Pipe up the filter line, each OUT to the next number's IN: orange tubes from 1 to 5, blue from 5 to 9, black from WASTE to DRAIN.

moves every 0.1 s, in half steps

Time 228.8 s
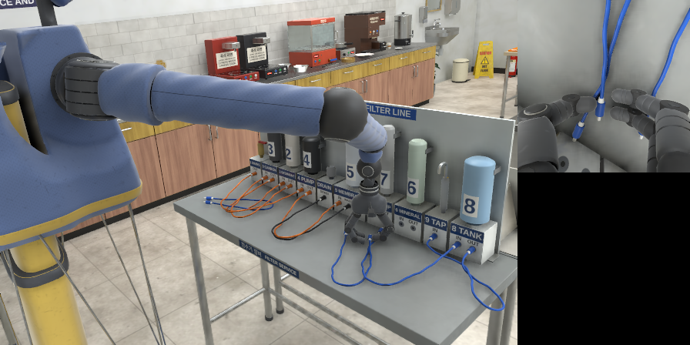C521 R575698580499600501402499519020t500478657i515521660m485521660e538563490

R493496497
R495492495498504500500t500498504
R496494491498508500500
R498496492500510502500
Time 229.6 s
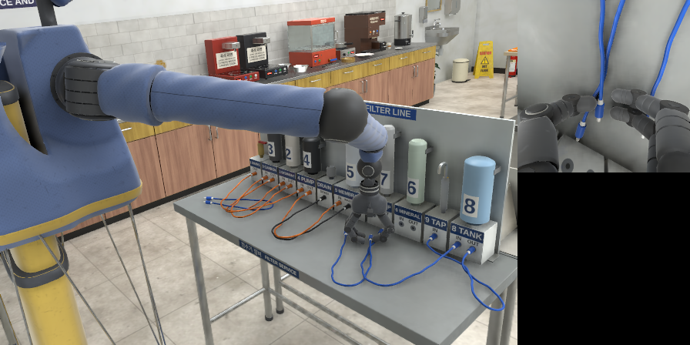C521 R575697578499600500403499525021t500478658i515521660m485521660e537563489

R496512499
hold
Rt500497503
hold
R495508497500500500500t500497502i500495500m500495500
R497504495499498496500t500498501
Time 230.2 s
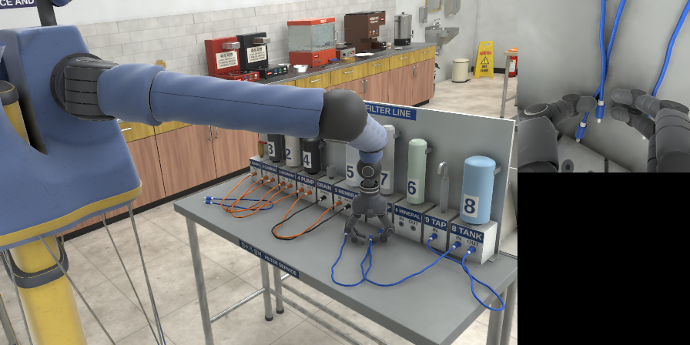C521 R576698578500600500403500525020t500478657i515520660m485520660e537564489

R498500492497498495500i500495500m500495500
Ri500495500m500495500
Ri500495500m500495500
R498498498500500500500i500495500m500495500
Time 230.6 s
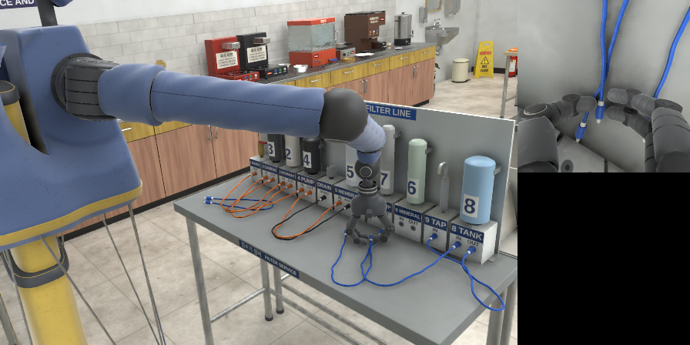C521 R576698578502600499403503524014t500478657i515515660m485515660e537563488

Ri500495500m500495500
Ri500495500m500495500
R498500498i500495500m500495500
Ri500495500m500495500
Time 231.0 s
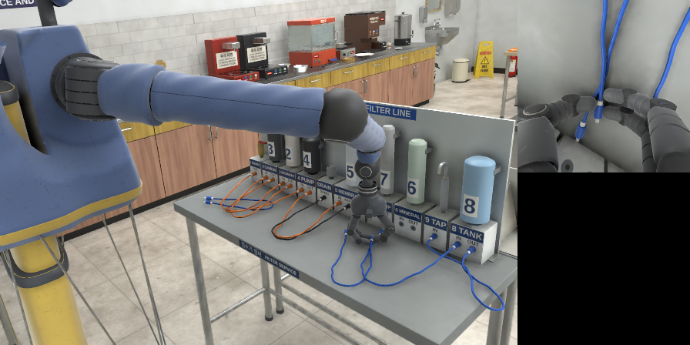C521 R576698578503600499403503524008t500478657i515508660m485509660e537563488

Ri500495500m500500499
Rt500503501i500499499m500499499
Rt500505500i500498498m500497498
hold
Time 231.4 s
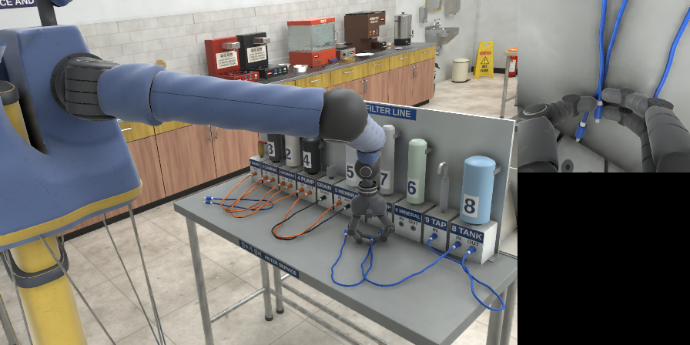C521 R576698578503600499403503524006t500479657i515506660m485508660e537563488

Rt500505500m500496499
Rt500505499i500497498m500495498
R496500499t500506499i500496498
R496496499500502500500m500494498
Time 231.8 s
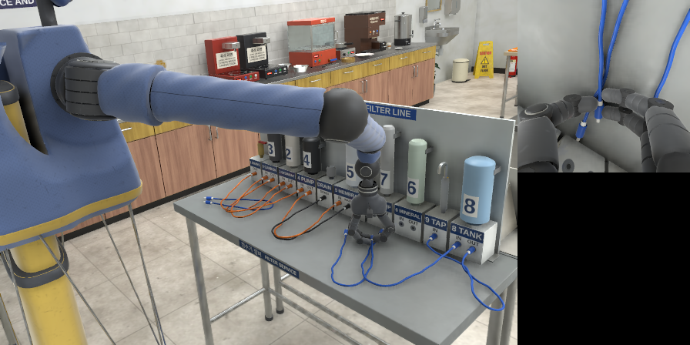C521 R576698577503600499403503524004t500480658i515506660m485508660e537563488

R496490499502502500500t500507498i500496498
R496484499508502498500t500507497i500495498m500493497
R498472500518500498500t500508496m500492496
R498454500528498496500t500509496i500494497m500491496
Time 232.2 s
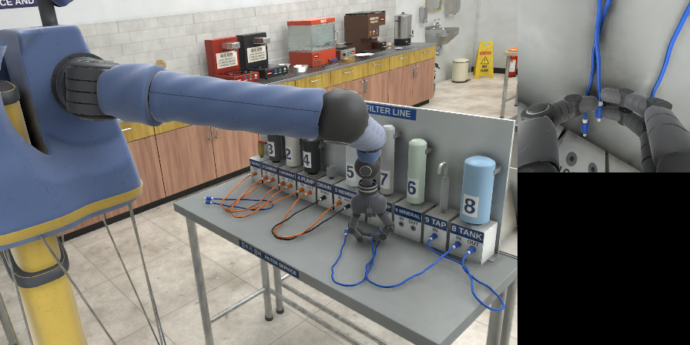C521 R576695578504600506403502525003t500480659i515504660m485508661e536562481

R498440500536498494500
R498438500541500493500
R498444500538500494500t500511495i500493497m500489495
R498456500528500496500e474490434
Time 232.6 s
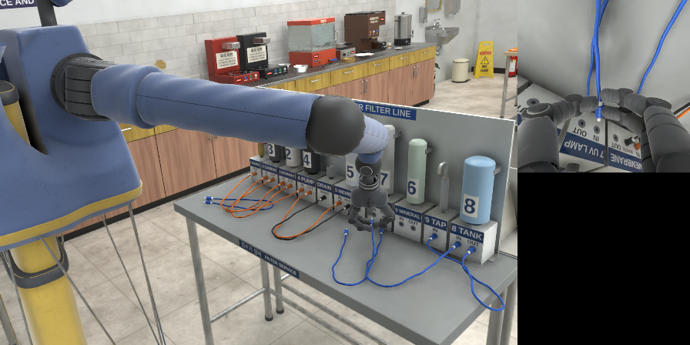C521 R576683578508594532403500524002t500481659i515503660m485508661e529560458

R498472502518500498500e484496463
Re492502483
hold
R496496501
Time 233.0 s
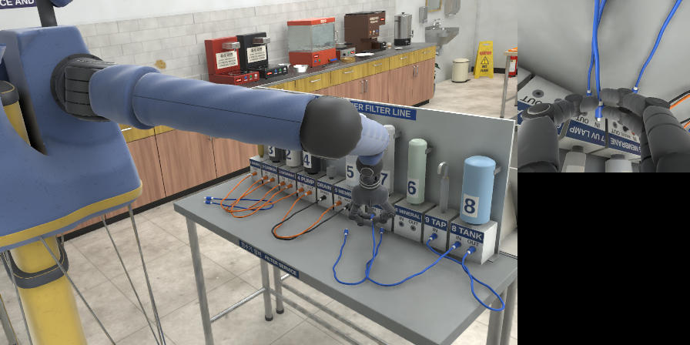C521 R576680579509592539403499524002t500481660i515503661m485508662e527559453

R496494501502500500500
hold
hold
R505498495498506500500
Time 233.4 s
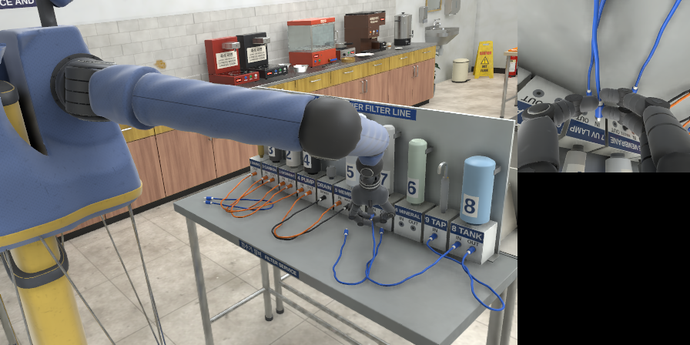C521 R576679579509591540403499525002t500481660i515503661m485508662e526559453

R516498486496516501500
R529496475494532501500
R544496466491546504500
R561502458488556509500
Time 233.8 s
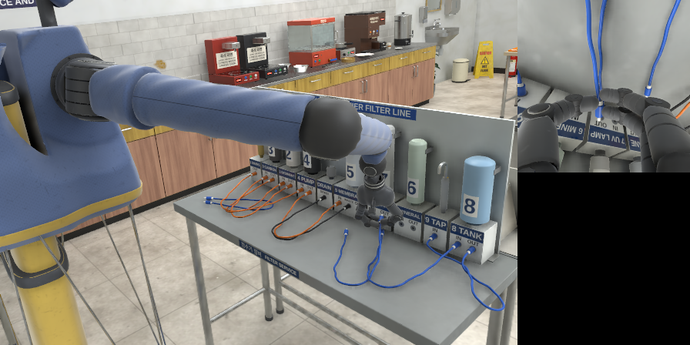C521 R583680573515593533411498546002t500481660i515503660m485508662e527559453

R574510462484560512500
R568524481481548514500
R554534503479530517500e538512609
R535528513483514514500
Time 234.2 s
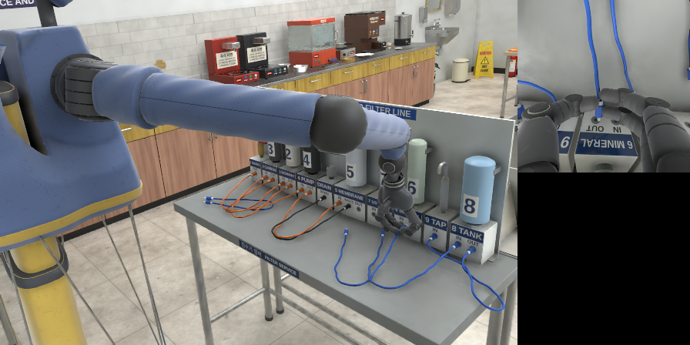C521 R598685568513598515433497574002t500481660i515503660m485508662e533561469

R517516515490504508500
R504504507
hold
R498496498498500498500
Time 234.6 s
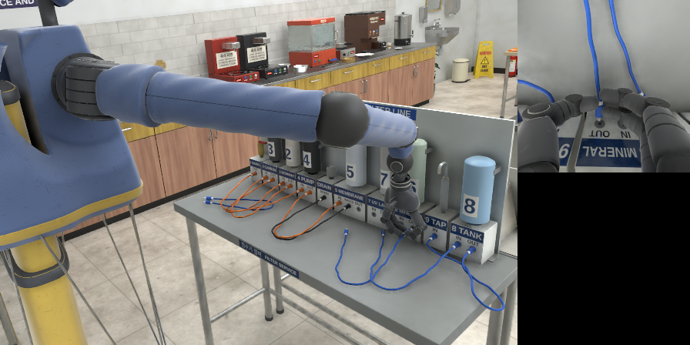C521 R601688570509599511434498575002t500481660i515503660m485508662e535562477

hold
hold
hold
hold
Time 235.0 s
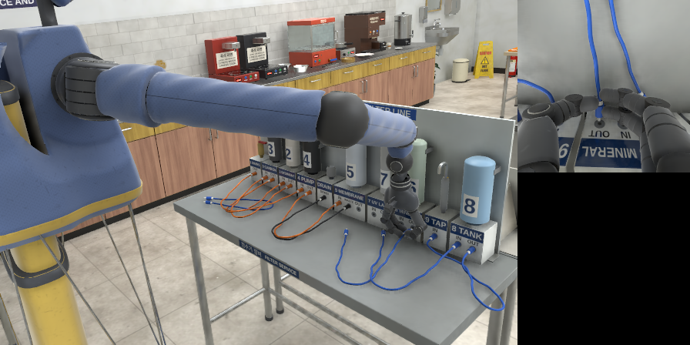C521 R601688570509599510434499576002t500481660i515503660m485508662e535562478

R497492505
R500490508498500502500
hold
hold
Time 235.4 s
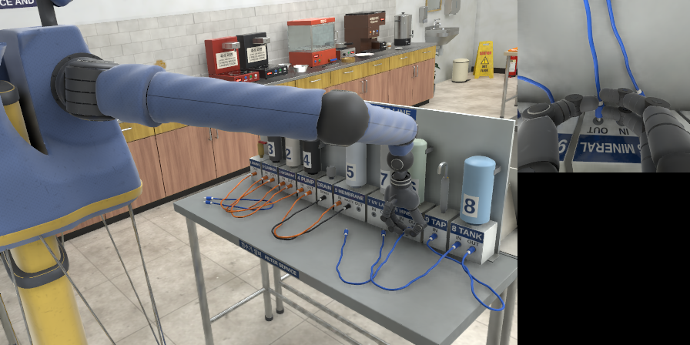C521 R601687571508599509434498575002t500481660i515503660m485508662e536562480

R498496498
hold
hold
hold
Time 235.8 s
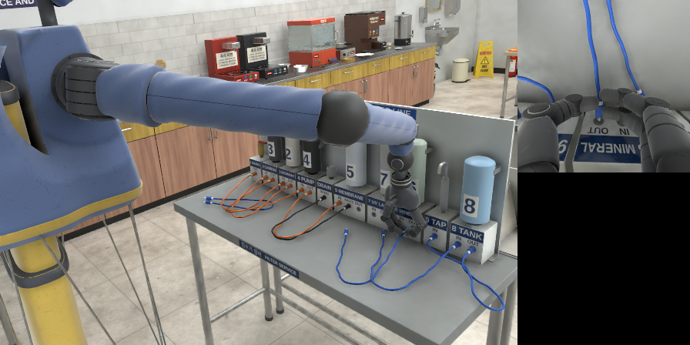C521 R601687571508599509434498576002t500481660i515503660m485508662e536562480

R500498502502502500500
R502498502502502498500
R502500502
R501500506
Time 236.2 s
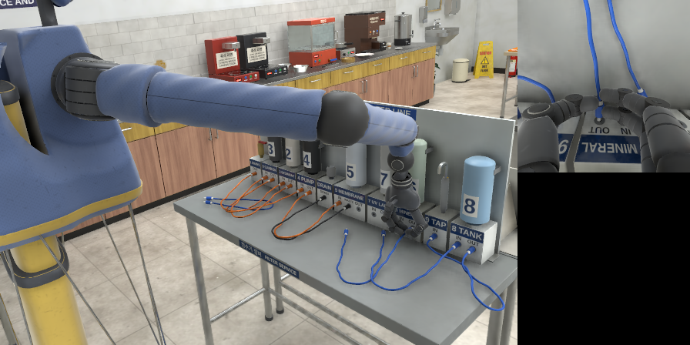C521 R602688571509599510435499576002t500481660i515503660m485508662e536563480

R502498508
R503496505
hold
hold
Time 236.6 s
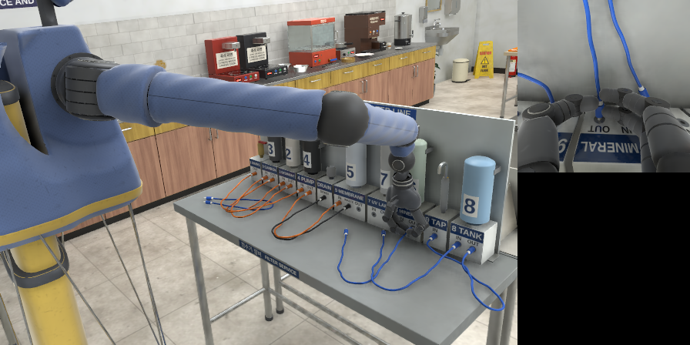C521 R603688572509599510435499576002t500481660i515503660m485508662e536563481

hold
R498494502
hold
R501494504
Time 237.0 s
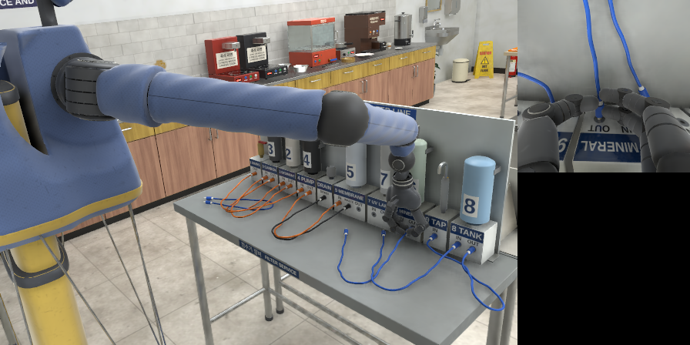C521 R603688572509599510435499576002t500481660i515502660m485508662e536563481

R504492507
R506492509
R506492509
R506490509
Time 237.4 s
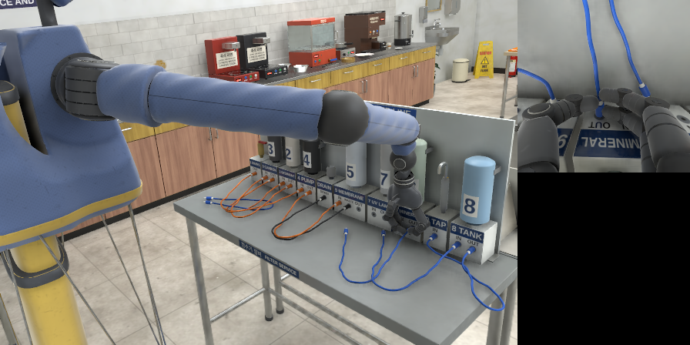C521 R604688573509599510435499576002t500481660i515502660m485508663e536563483

R506490511
R507492513t500512494i500494496m500487493
R509492514
R512490516
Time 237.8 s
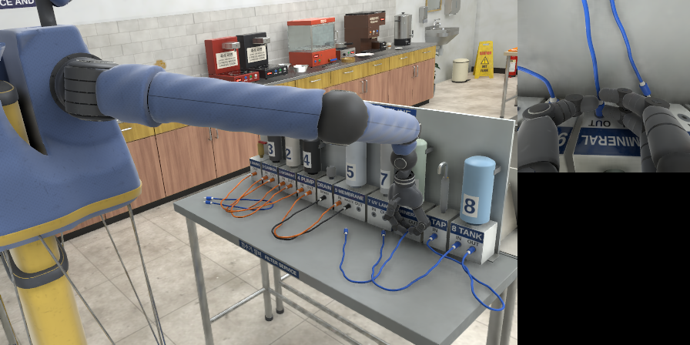C521 R605688574509599509435499576002t500481660i515502660m485508663e537563484

R509490512502498500500
R506490511
hold
hold
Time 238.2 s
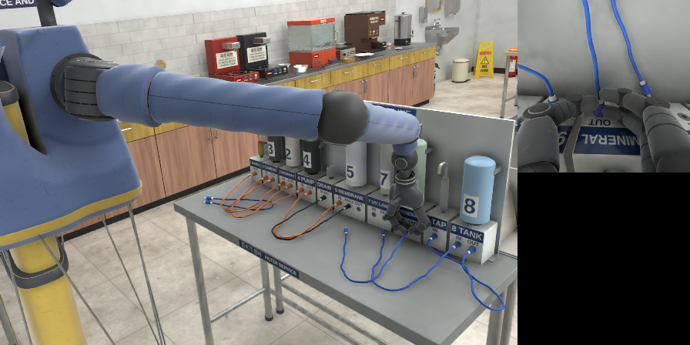C521 R605688574509599510435498576002t500481660i515502660m485508663e537563484

R499490506t500511493i500496496m500490493
R497490503t500505496i500505498m500499495
R497490503t500498499i500515500m500510498
R495488503t500496500i500517500m500513498
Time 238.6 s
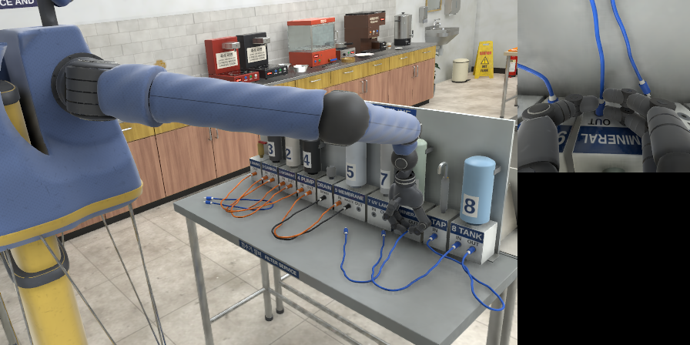C521 R605687574509599510435498576009t500480660i515511659m485512661e537563484

R492476502t500495500i500515501m500512499
R485468497500498500500t500497498i500508500
R466464495498482498500i500503500
R445470502494462499500t500500499m500501500
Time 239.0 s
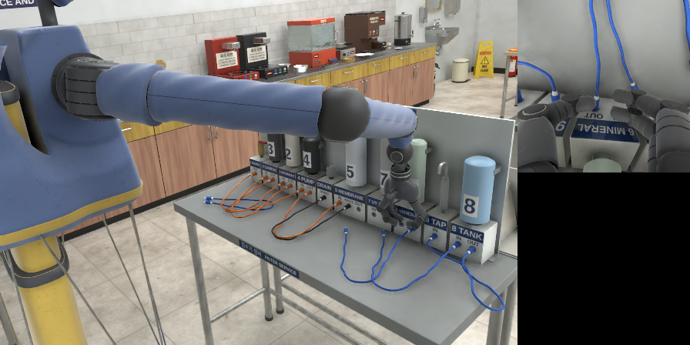C521 R602682574509599510430499572023t500476658i515522660m485522660e536560480

R440488517492444500500e504482509
R444510533491436498500
R459532537491444498500
R474542532494458499500
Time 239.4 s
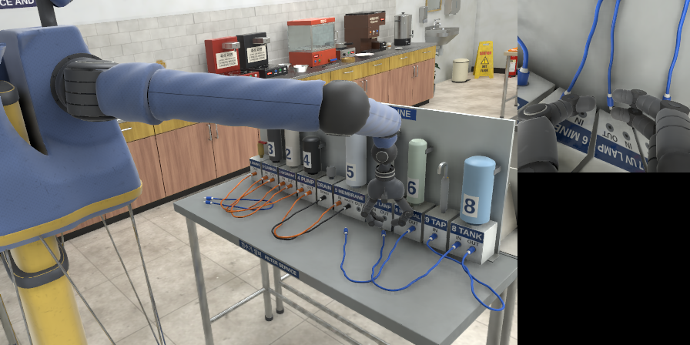C521 R590686580506600508405504532022t500477658i515522660m485522660e537558484

R485536524498472498500
R492522512500484498500
R493508504
R494498501
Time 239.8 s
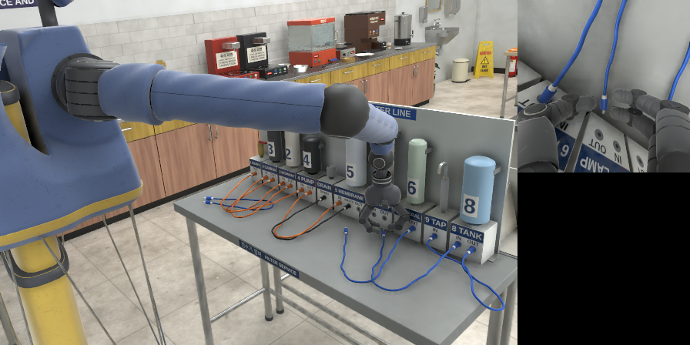C521 R589690582506600507402504522022t500477658i515522660m485522660e538561487

hold
hold
hold
R497508507
R498520511
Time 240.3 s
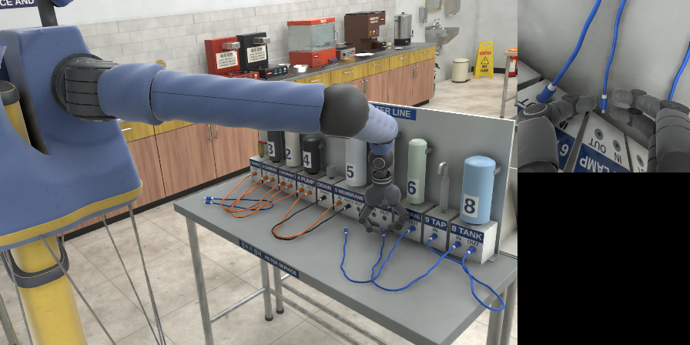C521 R589691583506600508403504522022t500477658i515522660m485522660e538561488

R498528509
R499528504
R497520503
R496512501
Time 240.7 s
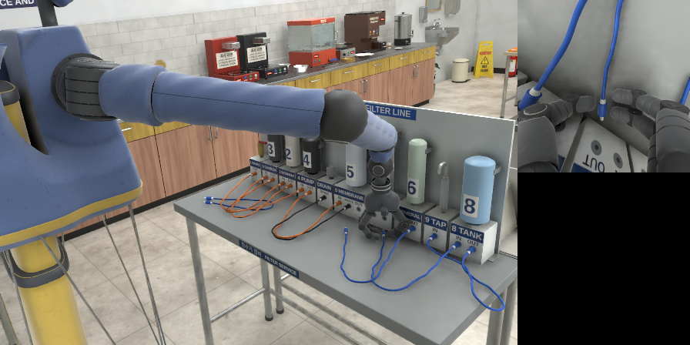C521 R589698584506600508403504522022t500477658i515522660m485522660e538565491

Rt500501500
R498500500i500500501
hold
hold
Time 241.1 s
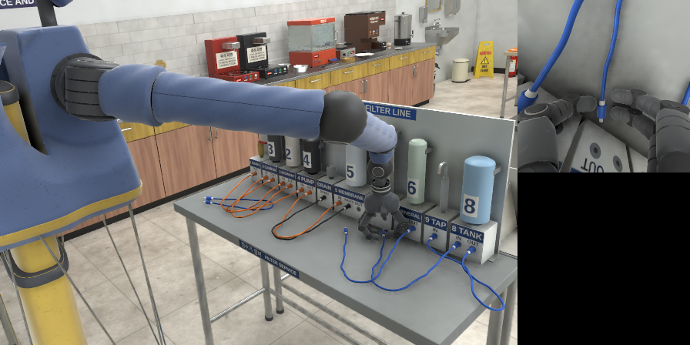C521 R589698584506600508403504522021t500478658i515521659m485522660e538565491

R498500498500498500500t500505500i500496501m500495500
R497502497
R497502497500498498500m500495500
Rt500503500i500497502m500495500
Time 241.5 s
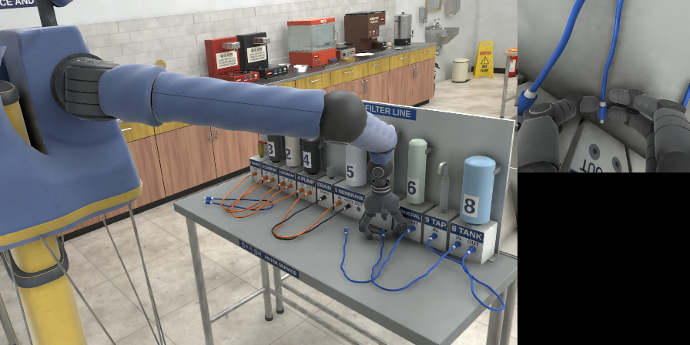C521 R588699584506600507402504521012t500482658i515517658m485517660e538565491

Rt500503500i500497502m500495500
Rt500503500i500497502m500495500
Rt500498500i500497502m500501500
Ri500497502m500501500
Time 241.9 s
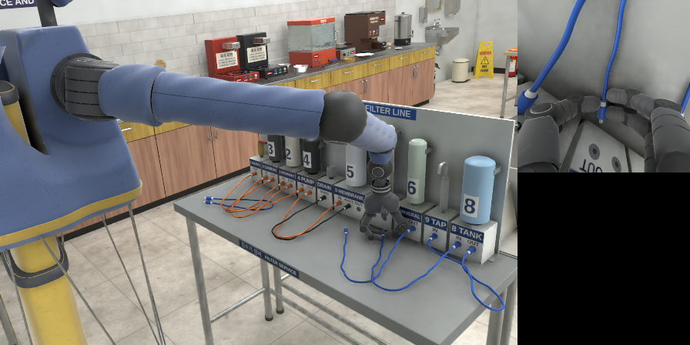C521 R588698584506600507402504521008t500483659i515513659m485515660e538565491

Ri500497502
Ri500497501
Ri500497501
R498500498500500500500i500497501
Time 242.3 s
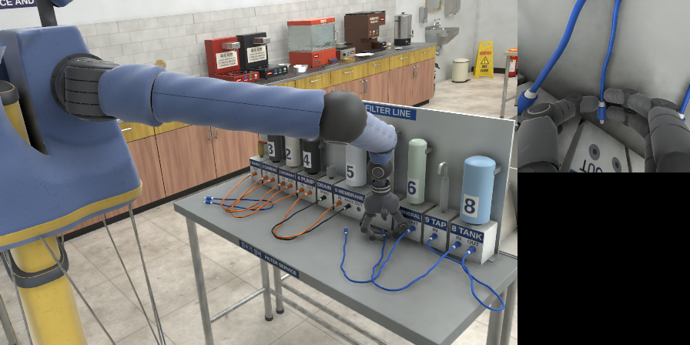C521 R588699584506600507402504521008t500481659i515509658m485515660e538565491

R493500495497502503500i500497502
R490500492493502508500i500497502
R485500489492502510500i500497502
R483502485492500510500t500503499i500501500m500498499
